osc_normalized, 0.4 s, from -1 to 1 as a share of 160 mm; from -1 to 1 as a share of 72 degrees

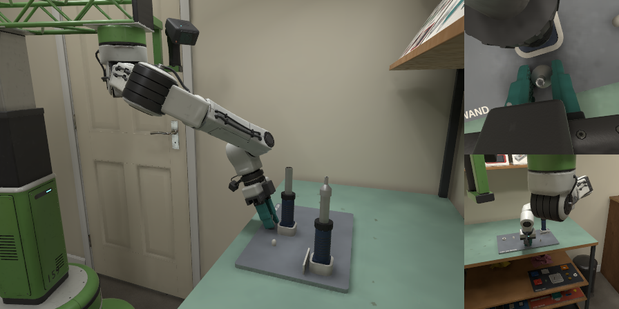R 787 -153 29, 38 -18 -91, -44 -90 0, 23. Base. Camera 733 -966 415, -7 97 -22, 100 7 -1

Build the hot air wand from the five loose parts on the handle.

[0.001, -0.002, 0.181, -0.001, 0.000, 0.007, 0.99, 0.000, 0.000, 0.000]
